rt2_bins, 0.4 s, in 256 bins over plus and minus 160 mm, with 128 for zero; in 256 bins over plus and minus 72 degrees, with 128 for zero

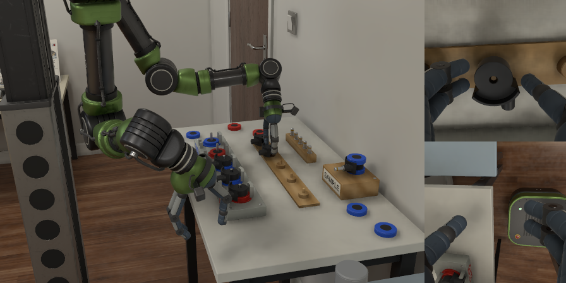R 246 -450 971, 13 2 -99, -99 -8 -13, 62, tips 0 -40 146, 12 39 147, -12 39 147. L 573 94 884, 0 0 -100, -15 -99 0, 56, tips 0 37 146, 12 -36 147, -12 -35 147. Base. Camera 107 -1292 1510, 18 91 -39, 98 -20 -3

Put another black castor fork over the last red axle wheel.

0 128 128 128 128 128 128 128 128 128 128 128 128 128 128 128 128 128 128 127 128 128 128 142 128 128 128 128 128 128 128 128 128 128 128 128
